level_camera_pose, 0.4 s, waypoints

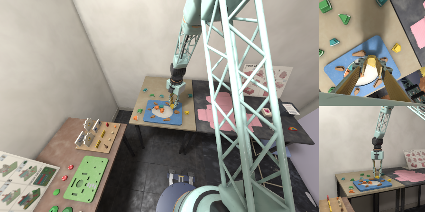R 121 742 663, 1 100 0, 69 0 -72, 34. Base. Camera 1582, 0 76 65, 100 0 0
R530685416501600500569500428034 B500500500

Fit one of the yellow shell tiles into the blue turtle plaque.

R520687409500600500517500402031
